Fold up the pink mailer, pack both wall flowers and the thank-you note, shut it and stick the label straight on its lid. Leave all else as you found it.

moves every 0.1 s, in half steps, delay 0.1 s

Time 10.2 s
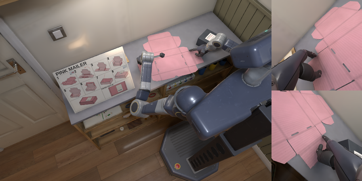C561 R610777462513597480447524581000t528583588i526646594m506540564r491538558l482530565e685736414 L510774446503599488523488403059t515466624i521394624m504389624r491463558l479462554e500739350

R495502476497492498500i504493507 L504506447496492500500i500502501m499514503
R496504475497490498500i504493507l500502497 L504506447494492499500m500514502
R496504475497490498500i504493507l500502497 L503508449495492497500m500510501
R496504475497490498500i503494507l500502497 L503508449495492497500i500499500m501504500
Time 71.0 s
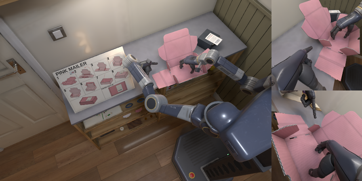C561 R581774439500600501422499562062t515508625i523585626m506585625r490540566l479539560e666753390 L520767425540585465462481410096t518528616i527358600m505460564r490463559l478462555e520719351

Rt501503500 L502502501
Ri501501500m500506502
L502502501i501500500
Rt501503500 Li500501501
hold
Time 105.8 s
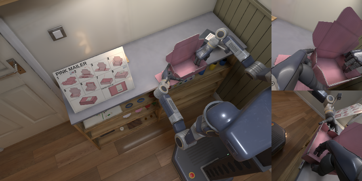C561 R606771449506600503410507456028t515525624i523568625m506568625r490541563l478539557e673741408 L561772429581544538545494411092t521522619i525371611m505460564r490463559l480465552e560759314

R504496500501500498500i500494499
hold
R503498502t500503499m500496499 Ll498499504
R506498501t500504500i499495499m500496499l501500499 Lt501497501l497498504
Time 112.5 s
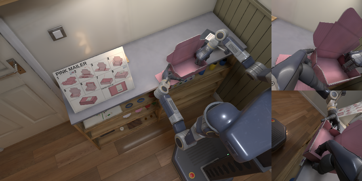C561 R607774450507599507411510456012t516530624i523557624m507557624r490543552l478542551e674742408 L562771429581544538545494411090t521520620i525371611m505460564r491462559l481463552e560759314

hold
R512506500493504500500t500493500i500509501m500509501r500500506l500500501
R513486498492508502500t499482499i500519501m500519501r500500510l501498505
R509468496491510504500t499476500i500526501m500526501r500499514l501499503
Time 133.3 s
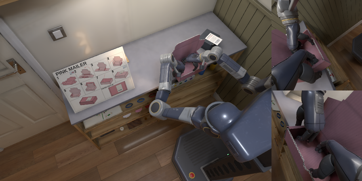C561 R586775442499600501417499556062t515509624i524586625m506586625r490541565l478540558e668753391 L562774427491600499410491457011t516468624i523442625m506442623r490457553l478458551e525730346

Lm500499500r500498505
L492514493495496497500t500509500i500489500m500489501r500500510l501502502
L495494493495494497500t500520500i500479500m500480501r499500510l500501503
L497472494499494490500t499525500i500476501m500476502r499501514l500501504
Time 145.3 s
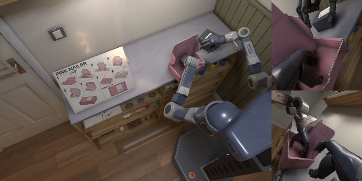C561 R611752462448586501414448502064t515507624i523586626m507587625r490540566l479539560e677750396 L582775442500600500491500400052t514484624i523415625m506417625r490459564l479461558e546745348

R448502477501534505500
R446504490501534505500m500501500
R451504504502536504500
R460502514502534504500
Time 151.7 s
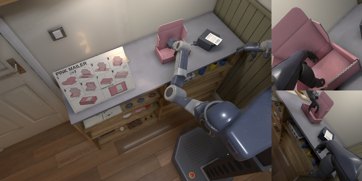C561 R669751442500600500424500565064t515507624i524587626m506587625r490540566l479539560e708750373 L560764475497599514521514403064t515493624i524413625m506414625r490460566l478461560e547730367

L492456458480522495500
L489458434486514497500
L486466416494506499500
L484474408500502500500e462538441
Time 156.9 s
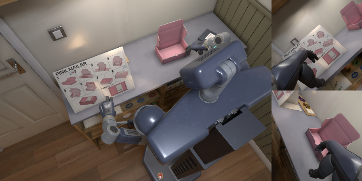C561 R584751448500600500418500557064t515508624i524587626m506587625r490540566l479539560e630750383 L455742357491590543518544412064t515493624i524413625m506414625r490460566l478461560e515760314

B530552513
B527548511
L504498498500500500500 B524544510
L504498498 B521538509
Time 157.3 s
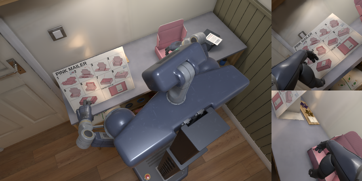C561 R552751448500600500416500554064t515508624i524587626m506587625r490540566l479539560e601750385 L427743352489590542522544413064t515493624i524413625m506414625r490460566l478461560e489760312

B518531507
B514524505
B510517504
B505509503
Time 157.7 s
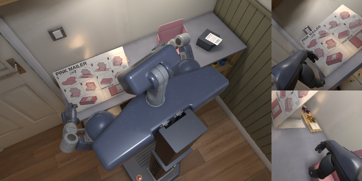C561 R534751447500600500414500552064t515508624i524587626m506587625r490540566l479539560e583750386 L411743349489590542524544413064t515493624i524413625m506414625r490460566l478461560e473760310

hold
hold
hold
hold
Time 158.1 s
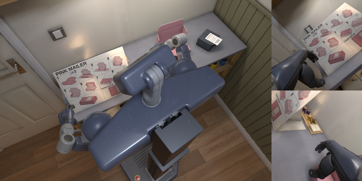C561 R530751447500600500414500551064t515507624i524587626m506587625r490540566l479539560e580750386 L407742348488590542524544413064t515493624i524413625m506414625r490460566l478461560e470760309

hold
hold
hold
hold
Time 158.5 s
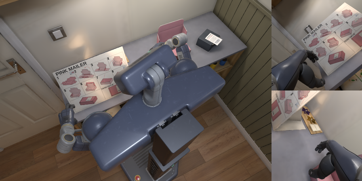C561 R530751448500600500414500551064t515508624i524587626m506587625r490540566l479539560e580750386 L407742348488590542524544413064t515493624i524413625m506414625r490460566l478461560e470760309

hold
hold
Rt500499500m500499500
Rt500495501i498505501m499490498
Rt500489501i495512500m499470483
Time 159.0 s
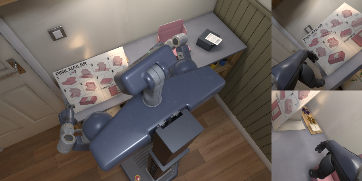C561 R530751448500600500414500551064t515507624i523587626m506586625r490540566l479539560e580750386 L407742348488590542524544413064t515493624i524413625m506414625r490460566l478461560e470760309

Rt500484500i494515499m499461464
Rt500485498i493513497m500469454
Ri496507498
hold
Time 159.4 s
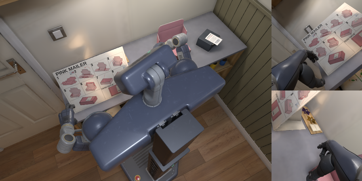C561 R530751448500600500414500551069t515490624i516603625m505545584r490540566l479539560e580750386 L407742348488590542524544413064t515493624i524413625m506414625r490460566l478461560e470760309

Rm501499495
hold
E493499
E471497
E439494
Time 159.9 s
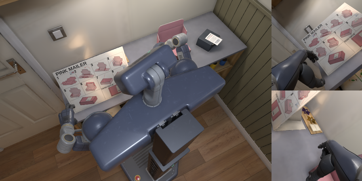C561 R530751448500600500414500551072t515487623i515605624m506543575r490540566l479539560e580750386 L407742348488590542524544413064t515493624i524413625m506414625r490460566l478461560e470760309

E408491
E388489
E386489
E402490
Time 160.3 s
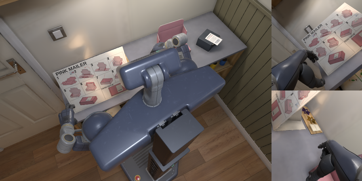C561 R530751448500600500414500551072t515487623i515605624m506543574r490540566l479539560e580750386 L407742348488590542524544413064t515493624i524413625m506414625r490460566l478461560e470760309

E434494
hold
hold
hold
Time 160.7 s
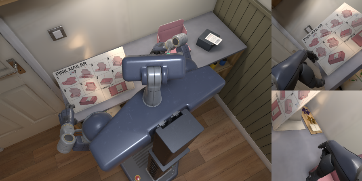C561 R530751448500600500414500551072t515487623i515605624m506543574r490540566l479539560e580750386 L407742348488590542524544413064t515493624i524413625m506414625r490460566l478461560e470760309

hold
hold
hold
R468494516500486500500t501502501i500498501
R434490533500470500500t500510502i499490502
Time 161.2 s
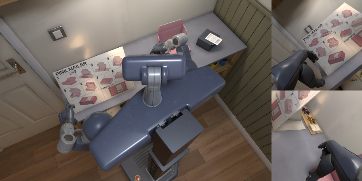C561 R530751448500600500414500550072t515487623i515605624m506543574r490540566l479539560e580750386 L407742348488590542524544413064t515493624i524413625m506414625r490460566l478461560e470760309

R421490541500464500500t500512501i500489501
R423490541500466500500t500507502i500495502
R423490541502466502500t501517503i501485503m500500498r500501498l500501498
R425492543502466502500t500499500i500499500m500501500r500501500l500501500
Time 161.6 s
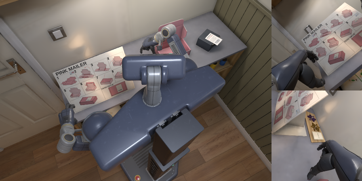C561 R513749457501600499403501526057t515498625i515596626m506543574r490540566l479539560e579742403 L407742348488590542524544413064t515493624i524413625m506414625r490460566l478461560e470760309

R429498549502466502500i500500499
R431502557502468502500t499492497m500500501r500500501l500500501e457448571
R437508563500470500500t500499499i500503499
R443514567500472500500t500509501i500491501m500500499
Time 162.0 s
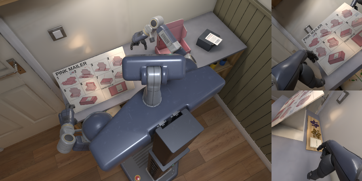C561 R497749469500600500400500501056t515498625i515594626m506544574r490541566l479540559e571732420 L407742348488590542524544413064t515493624i524413625m506414625r490460566l478461560e470761309

R439516561502474502500t501526501i501474500m500500497r500500497l500500498
R433518551502476502500t500505500i500496500m500500499r499500500l500499500
R424518525502478502500t500493499i500510499m500500501r500500501
R418516497502482500500r500500502
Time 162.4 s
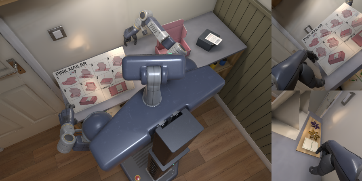C561 R485753481500600499401500483030t515515626i516576627m506544572r490540564l479539558e555720431 L407742348488590542524544413064t515493624i524413625m506414625r490460566l478461560e470761309

R418516475502486500500
R417514465502490500500i500502499e448492501
R419514461502492500500e450492499
R419512461500492502500
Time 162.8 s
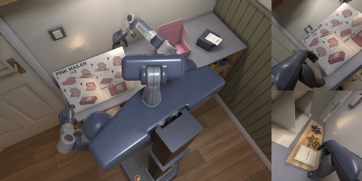C561 R464757477501600500404501471054t515500625i515593626m506544574r490540566l479539559e541717433 L407742348488590542524544413064t515493624i524413625m506414625r490460566l478461560e470761309

R419514461500490502500
R417514463502490500500
R417512461502490500500
R425510463500492502500
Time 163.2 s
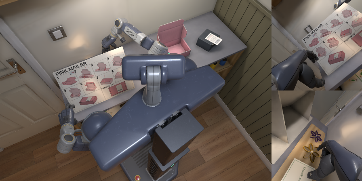C561 R449760470501600500406500465054t515500625i515593625m506544574r490540566l479539559e528715431 L407742348488590542524544413064t515493624i524413625m506414625r490460566l478461560e470760309

R456506477500496502500
R486500490
hold
hold
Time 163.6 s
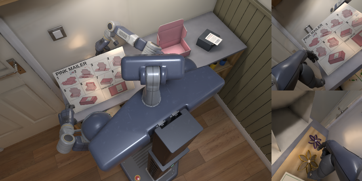C561 R438762465500600500408500462054t515500625i515593625m506544574r490540566l479539559e518712429 L407743348488590542524544413064t515493624i524413625m506414625r490460566l478461560e470760309

hold
hold
R504498498
hold
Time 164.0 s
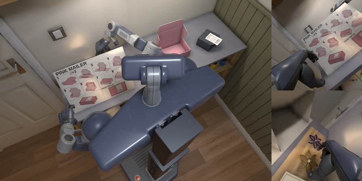C561 R438762465500600500408500462054t515500625i515593625m506544574r490540566l479539560e519712429 L407742348488590542524544413064t515493624i524413625m506414625r490460566l478461560e470760309

hold
hold
R502524494500498500500
R502550490
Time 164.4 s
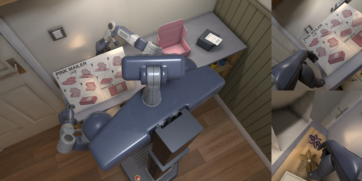C561 R438762465500600500408500462054t515500625i515593625m506544574r490540566l479539559e519713429 L407742348488590542524544413064t515493624i524413625m506414625r490460566l478461560e470760309

R502554492500498500500
R502540496
R502522498
hold
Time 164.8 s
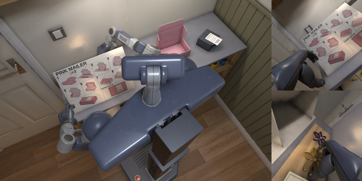C561 R438773464500600500408500460054t515500625i515593625m506544574r490540566l479539560e517716427 L407742348488590542524544413064t515493624i524413625m506414625r490460566l478461560e470760309

hold
hold
Rt500503500i500495500
Rt500510500i500487500
Rt500510499i500487500
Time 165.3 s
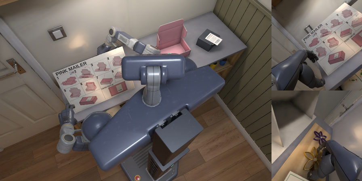C561 R438773464500600500408500460051t515501625i515591625m506544574r490540566l479539560e517716426 L407742348488590542524544413064t515493624i524413625m506414625r490460566l478461560e470760309

Rt500510499i500487500
Rt500510500i500488500
Rt500511500i500490500
Rt500499500i499500500
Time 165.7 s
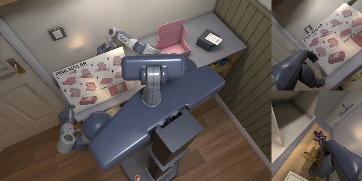C561 R438773464500600500408500460033t515512624i515576625m506544574r490540566l479539560e517716426 L407742348488590542524544413064t515493624i524413625m506414625r490460566l478461560e470760309

Rt500503500i500496499m500500499r500500499
Rt501507499i501491498m500500497r500500497l501501498
Rt501511499i502489498
Rm500500497r500500497l501501497
Rt500513499i501489499m500500497r500500497l501500497
Rm500500497r500500497
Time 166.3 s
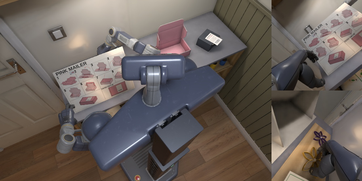C561 R438773464500600500408500460032t515513624i515575625m506544571r490540564l479539558e517716426 L407742348488590542524544413064t515493624i524413625m506414625r490460566l478461560e470760309

Rm500500497r500500497l500500498
Rt501513499i501487498m500500497r500500497l500500498
R502496498
R502488498m500500497r500501497l500501498
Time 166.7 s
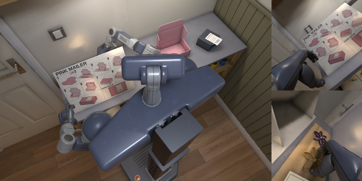C561 R438773464500600500408500460031t515514624i515575626m506544567r490540560l479540554e517716426 L407742348488590542524544413064t515493624i524413625m506414625r490460566l478461560e470760309

R504474498
R512450502e516484518
R524432510500502500500i502486497m500501498r499501499l500501499
R550444521500506500500
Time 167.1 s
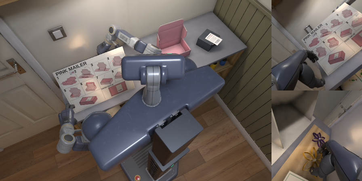C561 R439767465500600500408500460031t515514625i515575625m506544565r491541557l479541552e520715428 L407743348488590542524544413064t515493624i524413625m506414625r490460566l478461560e470760309

R572466531500510500500
R585480537498510500500i501487498r500501499l500501499
R587484537498510498500
R587486537500510498500
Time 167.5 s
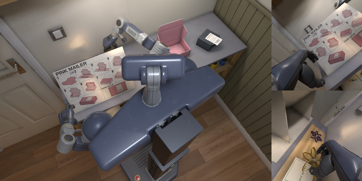C561 R450759470500600500406500465031t515513625i515574625m506545563r490542557l478541552e532716432 L407742348488590542524544413064t515493624i524413625m506414625r490460566l478461560e470760309

R587486537500510500500
R587486537500510500500e554498505
R586484533500512500500e556498503
R586482513500516500500e566514493
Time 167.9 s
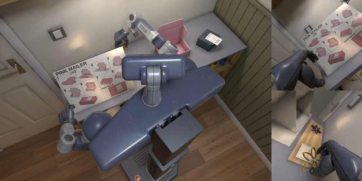C561 R472755480500600500404500474031t515513625i515574625m506545563r490542556l478542551e545717433 L407742348488590542524544413064t515493624i524413625m506414625r490460566l478461560e470760309

R586482489500520500500
R575480459500524498500
R565478437500526498500
R561482429500528500500
